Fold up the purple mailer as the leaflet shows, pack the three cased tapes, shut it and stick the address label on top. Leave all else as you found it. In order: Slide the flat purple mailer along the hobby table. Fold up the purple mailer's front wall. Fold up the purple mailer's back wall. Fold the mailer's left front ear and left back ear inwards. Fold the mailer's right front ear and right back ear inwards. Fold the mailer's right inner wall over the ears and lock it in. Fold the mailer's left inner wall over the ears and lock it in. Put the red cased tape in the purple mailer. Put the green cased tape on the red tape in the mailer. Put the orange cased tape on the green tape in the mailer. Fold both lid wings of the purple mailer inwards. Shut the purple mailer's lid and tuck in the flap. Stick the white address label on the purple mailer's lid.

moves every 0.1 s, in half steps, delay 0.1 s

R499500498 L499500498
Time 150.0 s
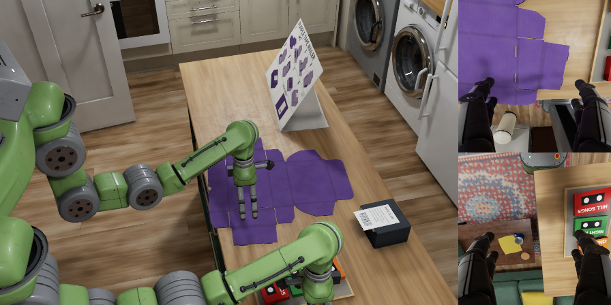C541 R537768409500600500488500599126t518426647i518574647m482574647r482426647e465722387 L499782516500600500512500401126t518574647i518426647m482426647r482574647e430736484

B500502500
B500507501
R497502500 L497502500 B499514501
B499521502
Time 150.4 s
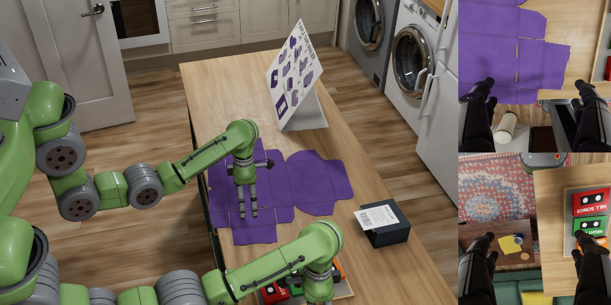C541 R537768410500600500488500599126t518426647i518574647m482574647r482426647e465722388 L499782517500600500512500401126t518574647i518426647m482426647r482574647e430736485

B498528502
B498534503
B498540504
B498545504
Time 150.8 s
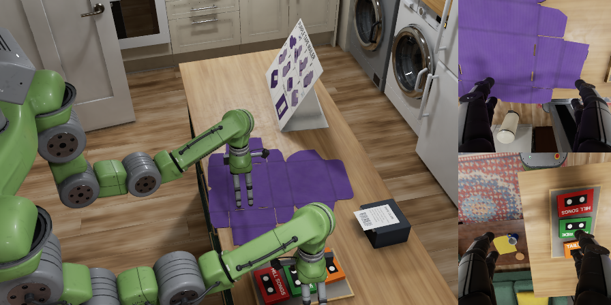C541 R534768427500600500487500599126t518426647i518574647m482574647r482426647e462722405 L495782534500600500513500401126t518574647i518426647m482426647r482574647e427736501

B497550504
B497553504
B497556505
R496500501 B496559505
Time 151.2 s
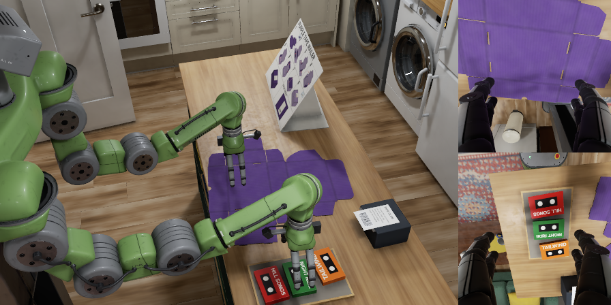C541 R531768449500600500486500599126t518426647i518574647m482574647r482426647e459722422 L491782554500600500514500401126t518574647i518426647m482426647r482574647e423736518

B496561505
B497562506
B497562506
B496561505
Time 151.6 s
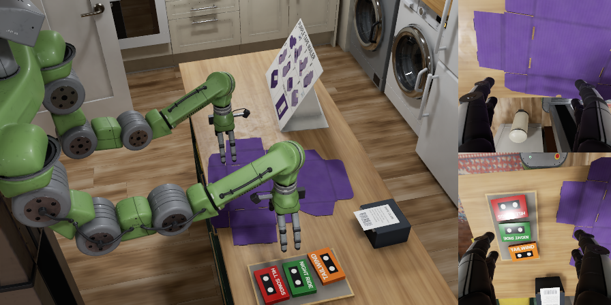C541 R524768484500600499484501599126t518426647i518574647m482574647r482426647e453722455 L481783589500600499516499401126t518574647i518426647m482426647r482574647e415735551

B497559505
B497556504
B497552504
B497549505
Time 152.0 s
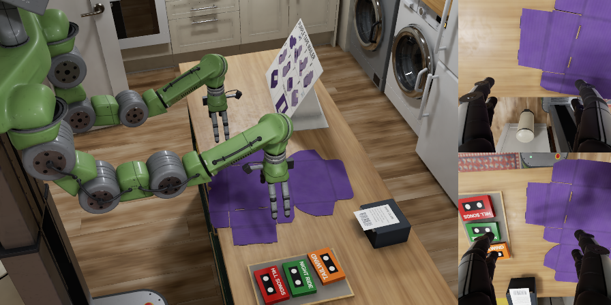C541 R520769507500600500483500599126t518426647i518574647m482574647r482426647e448723478 L476782612500600500517500401126t518574647i518426647m482426647r482574647e408735574

B497545505
B497541504
B498536503
B499529502
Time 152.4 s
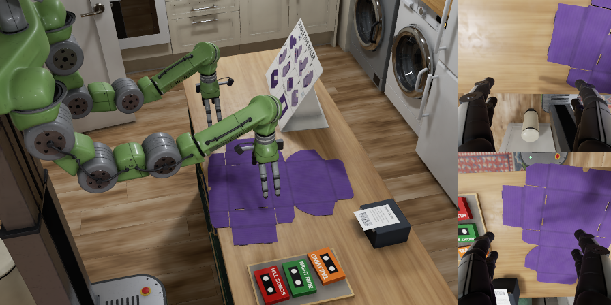C541 R515768529500600499482501598126t518426647i518574647m482574647r482426647e444722498 L470783633500600499518499402126t518574647i518426647m482426647r482574647e403735593

B499521502
B499514501
B500507500
hold
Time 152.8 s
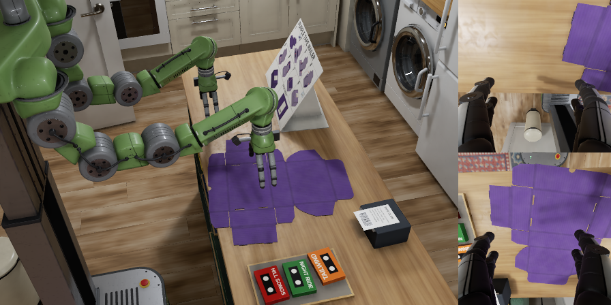C541 R514768535500600500481500598126t518426647i518574647m482574647r482426647e443723504 L468782639500600500519500402126t518574647i518426647m482426647r482574647e401735599

hold
hold
hold
hold
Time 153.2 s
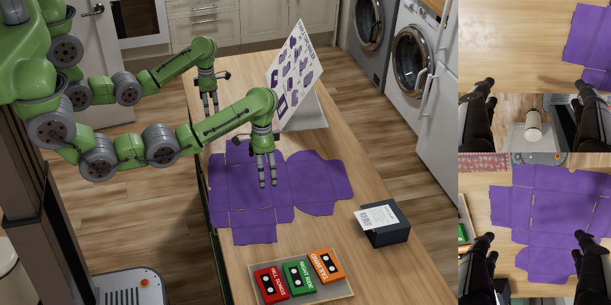C541 R514768535500600500481500598126t518426647i518574647m482574647r482426647e443722505 L468782639500600500519500402126t518574647i518426647m482426647r482574647e401735599

hold
hold
hold
R521494464489494488500t500502500i500498500m500498500r500502500 L504494492500506497500t500498500i500502500m500502500r500498500
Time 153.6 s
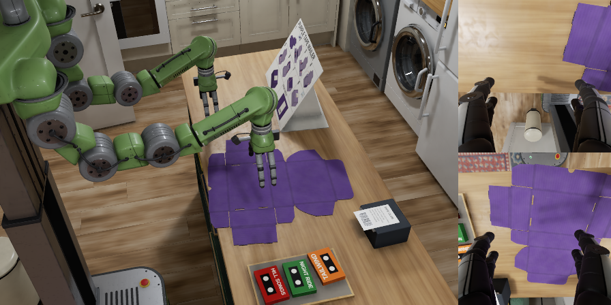C541 R513768535500600500481500598126t518426647i518574647m482574647r482426647e443722505 L468782639500600500519500402126t518574647i518426647m482426647r482574647e401735600

R543488435475488476500t500506502i500491503m500491503r500509503 L512490489498514494500t500494502i500509503m500509503r500491503
R555484421468484471500t500502500i500498500m500498500r500502500 L516490485498516494500t500498500i500502500m500502500r500498500
R559482415466482471500t500505501i500493502m500493502r500507502 L518494484498516494500t500495501i500507502m500507502r500493502
R561476411461480472500t500515503i500477504m500477504r500523504 L521496484497518492500t500485503i500523504m500523504r500477504
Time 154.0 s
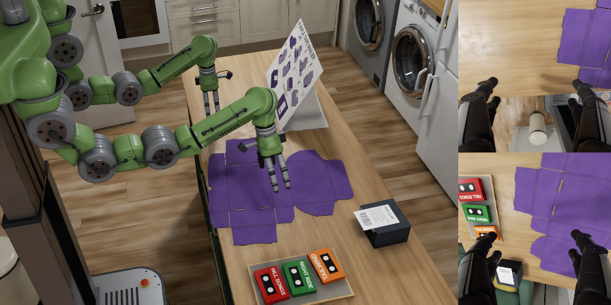C541 R524765521517597483474521594123t518430648i518569648m482569648r482431648e442723504 L471781637503600499509498400123t518570647i518431648m482431648r482569648e402735599

R564466412457480470500t500502499i500499499m500499499r500501499 L522498483497520492500t500498499i500501499m500501499r500499499
R564456412454478469500t500499498i500503497m500503497r500497497 L522500483498522494500t500501498i500497497m500497497r500503497
R563448415450476470500t500499499i500502499m500502499r500498499 L522500483500522493500t500499499i500501499m500501499r500499499
R561438419446476471500t500499499i500505498m500505498r500495498 L524500482498522491500t500501499i500496498m500496498r500504498
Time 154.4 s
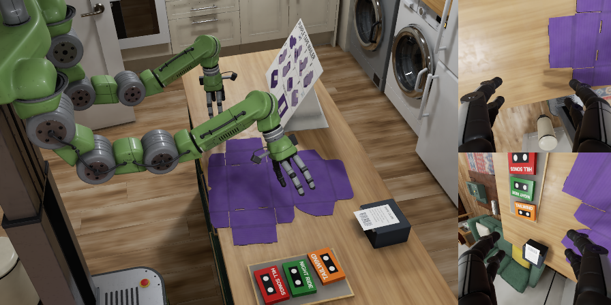C541 R539756502541581459468555577112t518435647i518563648m482563648r482437648e442726502 L477780634508600496493496400112t518565647i518437648m482437648r482563648e404735600

R559428425444474472500t500503500i500499499m500499499r500501499 L526500481497522490500t500496500i500504500m500504500r500496500
R556420438442472473500t500510501i500489501m500489501r500511501 L527502482500524490500t500485501i500519501m500519501r500481501
R552416449439470476500t500503499i500501499m500501499r500499499 L527504482500524490500t500496500i500501499m500501499r500499499
R547410460435470477500t500501499i500499499m500499499r500501499 L528502481500526490500t500497500i500502500m500502500r500498500
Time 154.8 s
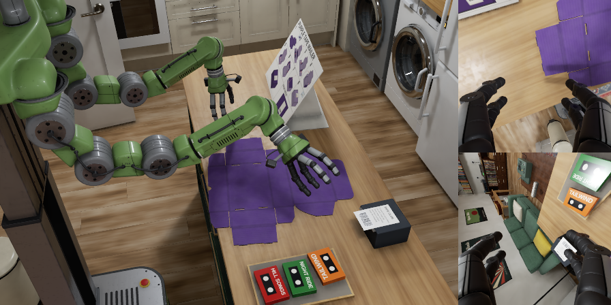C541 R552739488564550442470586541100t518442648i518558648m482558648r482442648e441729500 L483781631514599493476496403091t518555648i518448649m482448649r482552649e406736600

R544408472433470478500t500505500i500491500m500491500r500509500 L527504480502526489500t500493499i500509499m500509499r500491499
R537410490431468482500t500499500i500501499m500501499r500499499 L528504481500526487500t500503499i500498499m500498499r500502499
R531412504428468484500t500503499i500498499m500498499r500502499 L528504481500526487500t500493499i500512499m500512499r500488499
R526420521428468487500t500506500i500492500m500492500r500508500 L528502481503526488500t500504500i500493499m500493499r500507499
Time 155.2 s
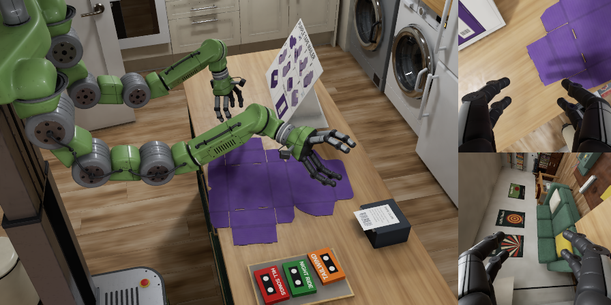C541 R563715484583506445481596481098t518442647i518557647m482557647r482443647e438733497 L491782627521597489454500411088t518554647i518450648m482450648r482550648e409737600

R521432534427468490500t500501499i500500499m500500499r500500499 L530504480505524486500t500499500i500498499m500498499r500502499
R515444546426468491500t500501500i500498500m500498500r500502500 L530504480505526486500i500494499m500494499r500506499
R511458557422468493500t500509500i500487500m500487500r500513500 L530504480505526486500t500498499i500499499m500499499r500501499
R507476565422470496500t500501500i500498500m500498500r500502500 L528504481505526486500t500494500i500507500m500507500r500493500
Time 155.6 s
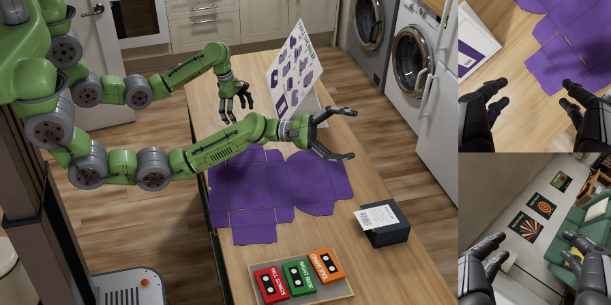C541 R567702493592480467494577436091t518446647i518553647m482553647r482447647e437735495 L497782624527596488440507420089t518553647i518447647m482447647r482553647e410738599

R501494572424470499500t500503500i500495500m500495500r500505500 L530502483505526486500t500497500i500502500m500502500r500498500
R497512575424468502500i500504499m500504499r500496499 L530504483505526486500t500496500i500504500m500504500r500496500
R491530572424468505500t500501500i500500499m500500499r500500499 L528504481506524485500t500490500i500513500m500513500r500487500
R488548567425470507500t500502500i500497500m500497500r500503500 L527504480508524487500t500499500i500502500m500502500r500498500
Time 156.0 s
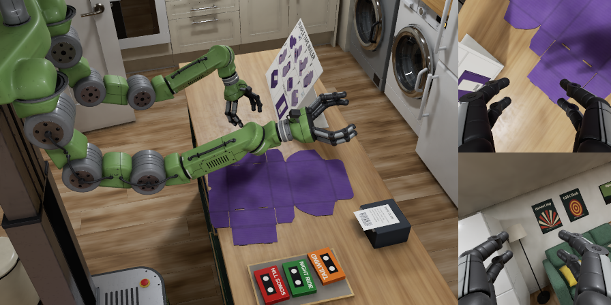C541 R567703513596472506513523404081t518450647i518548647m482548647r482452647e432734492 L505783620534593485426517436076t518546647i518454647m482454647r482546647e413739598

R484564562426470508500t500509500i500485499m500485499r500515499 L528502481509524486500t500493499i500514499m500514499r500486499
R481582554427472513500t500502500i500498500m500498500r500502500 L528502484509524486500t500502500i500497500m500497500r500503500
R478594544428472514500t500511499i500486499m500486499r500514499 L525504484508524487500t500502500i500499500m500499500r500501500
R471604532430472517500t500501500i500504500m500504500r500496500e491464504 L525502484508522487500t500501500
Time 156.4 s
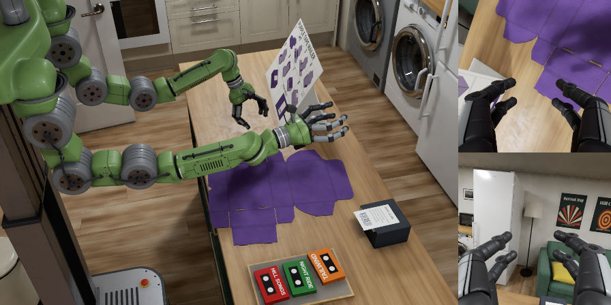C541 R564716525594489533530479407069t518455647i518540646m482540646r482460646e429728490 L511783617540590484418527450067t518543647i518460647m482460647r482540647e414740598

R467612520432474519500t500499500i500502500m500502500r500499500e491478504 L525504484509522486500t500497500i500501500m500501500r500499500
R465616504434476519500t500499500i500505500m500505500e492490506 L524502485509520486500t500493499i500510499m500510499r500490499e504500515
R461620492437478523500t500503500i500499500m500499500r500501500e495492506 L524502485510520487500t500498500i500502500m500502500r500498500
R459616478440478523500t500507499i500490499m500490499r500510499e493496508 L522502486510520487500t500495500i500506500m500506500r500494500e506496515
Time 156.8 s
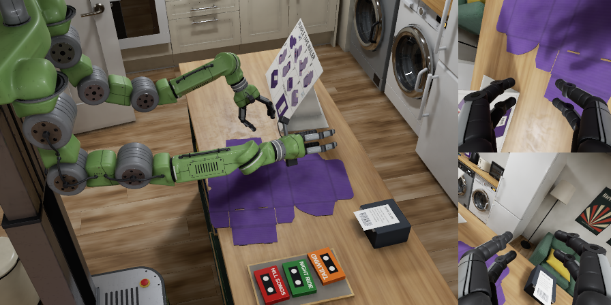C541 R557741529586521547550443435067t518457646i518541646m482541646r482460646e427725488 L517784615546587483414539465061t518540646i518462646m482462646r482538646e416740597

R456612468442480523500t500502500i500498500m500498500r500502500e495498506 L522502486510518487500t500498500i500500501m500500501r500500501
R453604458446482525500t500504500i500495500m500495500r500505500 L520500487509516488500t500496499i500507499m500507499r500493499
R450598453449482526500t500512499i500486498m500486498r500514498 L519502486509516488500t500498500i500501500m500501500r500499500
R450588447452484526500t500501500i500498500m500498500r500502500 L518502487510516490500t500496500i500506499m500506499r500494499
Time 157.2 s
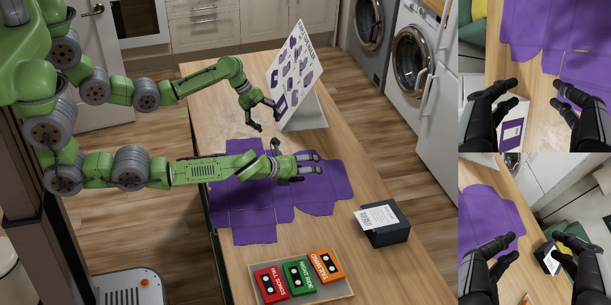C541 R545767521571557541570433475051t518466646i518532646m482532646r482468646e424726486 L523784612552584483415549482053t518536646i518467646m482466646r482533646e417741596

R449582443455486524500t500508499i500489498m500489498r500511498e494506509 L516502488510514490500t500490499i500513498m500513498r500486498e506494515
R451570442460488523500t500498500i500505501m500505501r500495501 L514502489508512491500t500500501i500501500m500501500r500499500
R455560446464490522500t500500501m500504501 L510504490507512492500t500501501i500497501m500497501r500504501
R472534466478494514500t500497501 L507500492505508494500
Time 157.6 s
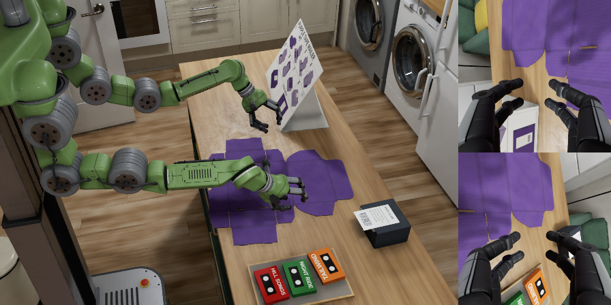C541 R535782510558577528580440499043t518469646i518528645m482528646r482472646e423727485 L526785610555582483416555493043t518532646i518472646m482472646r482527646e418740596

R490514487492498506500
Lr500501500
Li500499500m500499500
hold
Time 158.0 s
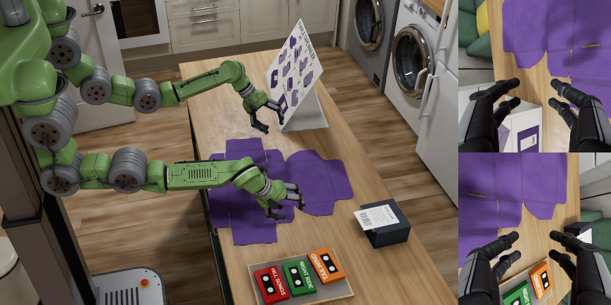C541 R533785508554581524583444504049t518467647i518532646m482532646r482468646e423727485 L527785610556581482417556496050t518533647i518467647m482467647r482533647e418741596

hold
R499502496
L495500494
hold
R499502496
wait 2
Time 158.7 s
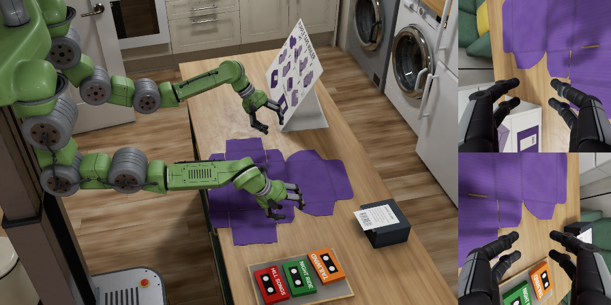C541 R533785507554581524583444504049t518467647i518532646m482532646r482468646e423727485 L527785610556581482417556495050t518533647i518467647m482467647r482533647e418741596

R500522497 L500518497
R502542499 L502538499
R503552500 L504554502
R503552500 L504562502498500501500
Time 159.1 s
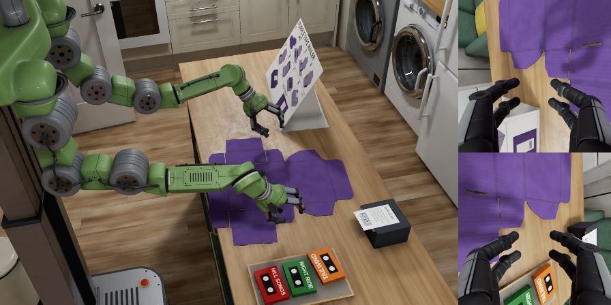C541 R533790507554581524583444504049t518467647i518533646m482532646r482468646e424728485 L527790610556581482417556496050t518533647i518467647m482467647r482533647e418741596

R500548500 L503550500
R499542498 L499536498
R496534498 L495528496
R498526497 L493524498
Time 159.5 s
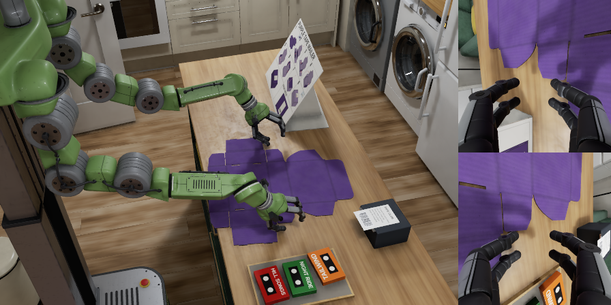C541 R533800508553581524583444504049t518467647i518533646m482532646r482468646e425732486 L528800611555581481417556495050t518533647i518467647m482467647r482533647e420742597

R498522497 L495520496
R498522497 L498516497
R498514497 L495512496
Rr500497501 L495510496501500502500
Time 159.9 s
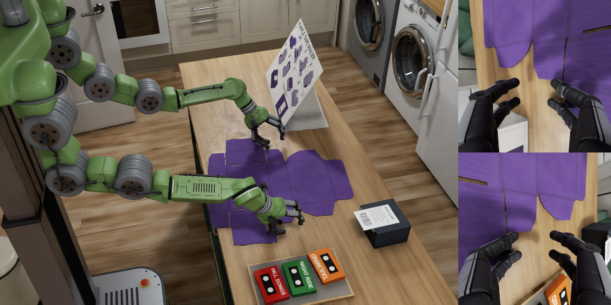C541 R533804508554581524583444504049t518467647i518533646m482532646r482470646e426733486 L528804611556581482417556495050t518533647i518467647m482467647r482530646e420742597

Lr500505501
Rr500495501
Rr500494502 L495506496r500506502
R492510496 L485504496r500507502
R482510496501498502500r500493502 L472504496r500508502
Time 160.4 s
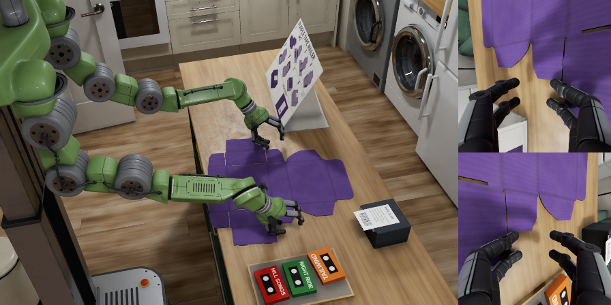C541 R533804508554581524583444504049t518467647i518533646m482532646r482470646e426733486 L528804611555581482417556495049t518533647i518467647m482467647r482529646e420742597

R472510493501498504500 L455504494501498504500r500509501
R465510494500496507500r500489502 L443504491499496508500r500510501
R461510494500494510500r500488502 L437506490497494510500r500510501
R461512494498494511500r500487502 L437508490498494511500r500510501
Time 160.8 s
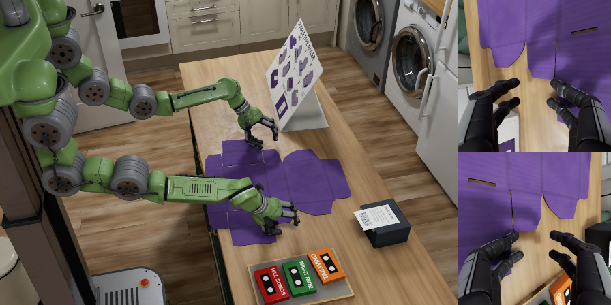C541 R527804508551583525584446506049t518467647i518533646m482532646r482472646e421733485 L518804610553583483415553493050t518533647i518467647m482467647r482531646e410748594

R458514494498492511500r500487501 L437508490498494511500
R457514492500492513500r500486501 L438508491498492511500r500510501
R457514492500492513500r500484501 L438510491498492511500
R457514492500492513500 L437510490498494511500
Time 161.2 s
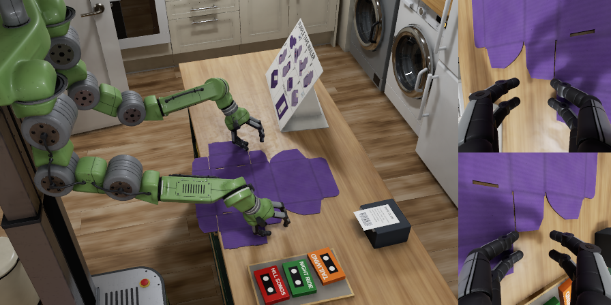C541 R519804507543586526587453512049t518467647i518533646m482532646r482472646e417733485 L505804609548586485413547488050t518533647i518467647m482467647r482532646e400752592

R458514494500494513500r500483502 L437510490497494512500r500510501
R461514494500494513500r500482502 L437510490497494512500
R464514495500494513500r500482502 L446510491498496511500r500511501
R469514496500496510500r500481502 L456510491500496510500
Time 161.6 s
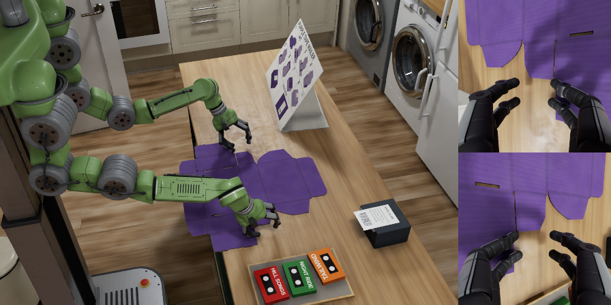C541 R512805507536589527590458516049t518467647i518533646m482532646r482470646e415732484 L494804608543589486410541484050t518533647i518467647m482467647r482532646e394754590

R482514496 L472508493
R489514496501498504500r500481502
Rr500480502 Lr500511501
hold
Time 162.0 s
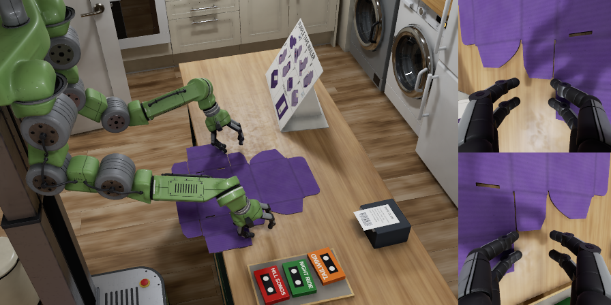C541 R509805506532591527591462519049t518467647i518533646m482532646r482469646e414731484 L488804608540591487409538482050t518533647i518467647m482467647r482533646e390754589

R494512499r500479502 L498506494
R496494505502500503500e491500512 L502488489
R495474516504500505500r500490502e492500513 L503470478
R486470531511498512500t500505499i500494499m500493499r500511498e498496514 L496462455496500495500r500502501
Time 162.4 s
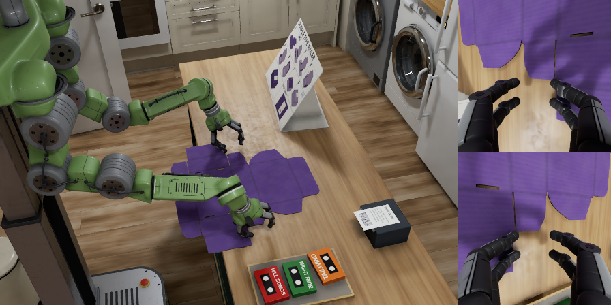C541 R508803507531591528591463519049t518467647i518533646m482532646r482462648e414731485 L488803607539591487409537482050t518533647i518467647m482467647r482538647e391754589

R477472542519496518500t500513497i500483496m500482496r500531494e508494514 L483468435496502491500r500493500
R468486547524494525500t500522493i500470490m500470490r500541487 L472480416496504491500r500491499
R463496548524494529500t500499501i500502501m500502501r500499500 L465486406494504489500
R462502549524494529500t500492503i500511504r500489504e522496513 L461492402493504488500
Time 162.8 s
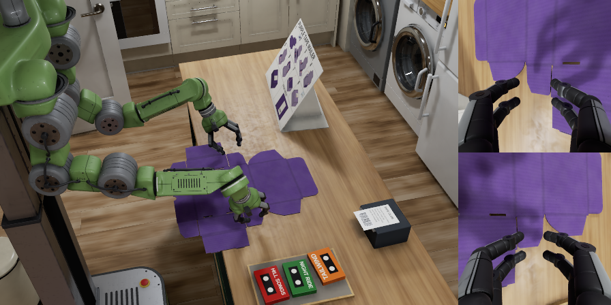C541 R502798518517590540595475517012t518484642i518512641m482512641r482489641e417730485 L485796592545588484411542483050t518533647i518467647m482467647r482535647e381755584

R463502550524492529500t500491504i500514506m500514506r500485506 L459494406493506488500
R463502550524492529500m500505502 L448498411493506488500
R466502548526494528500t500502500i500500501m500500501r500500501 L437500417493504488500t500499500r500499500
R469516538522494523500t500504499i500494498m500494498r500506498 L426504425494504489500
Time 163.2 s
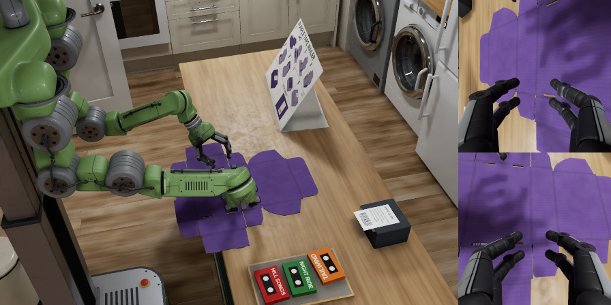C541 R495798528499584554598490518036t518474647i518526647m482526647r482474647e421730486 L477794574552583479415549483050t518533647i518467647m482467647r482534646e369758581

R478528527515496516500t500501500i500499500m500499500r500501500 L419504433496504491500
R487536512507498510500 L416506438496504491500
R495538504 L416508438494504492500i500501500m500501500r500499500
R499534498 L415510437494504492500
